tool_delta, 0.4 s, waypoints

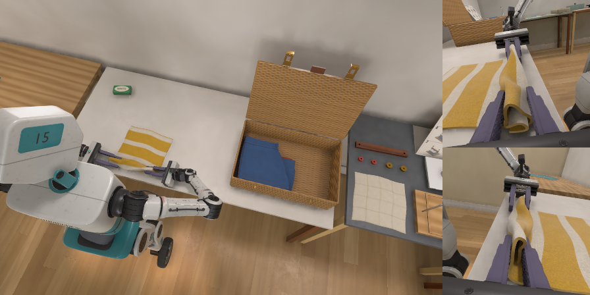R -361 1391 537, -93 27 23, 24 0 97, 17. L -532 1391 581, 93 28 -23, -24 0 -97, 37. Base. Camera 1412, 3 90 44, 100 -3 0

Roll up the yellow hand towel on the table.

R500500500500500500498 L500500500500500500494 B500500500
